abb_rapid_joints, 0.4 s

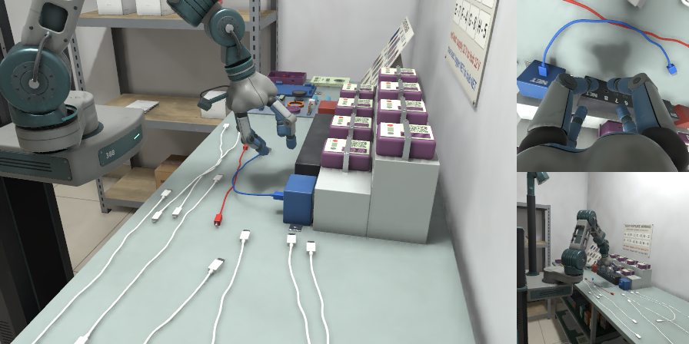R joints 60 -96 18 116 4 26 -37, 506 91 905, 31 14 -94, 29 93 23, 55, tips 0 -23 158, 23 0 158, 0 50 158, -56 0 158. Torso joints 576. Base. Camera 743 -795 1276, -26 86 -44, 96 28 -1
MoveAbsJ [59.7,-95.8,17.9,116.5,4.5,26.2,-37.3], vmax, fine, tool0;
g_MoveTo 54.6;
Set_thumb [0.0,-23.5,157.6];
Set_index [23.3,0.0,157.5];
Set_middle [0.0,50.2,157.7];
Set_ring [-55.9,0.0,157.8];
Set_torso [575.7];
Set_base [0.0,0.0,0.0];

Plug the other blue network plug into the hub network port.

MoveAbsJ [55.6,-97.5,18.4,116.6,-0.4,23.1,-46.5], vmax, fine, tool0;
g_MoveTo 35.5;
Set_thumb [0.0,-24.3,157.6];
Set_index [23.2,0.0,157.6];
Set_middle [0.0,29.9,157.7];
Set_ring [-35.7,0.0,157.9];
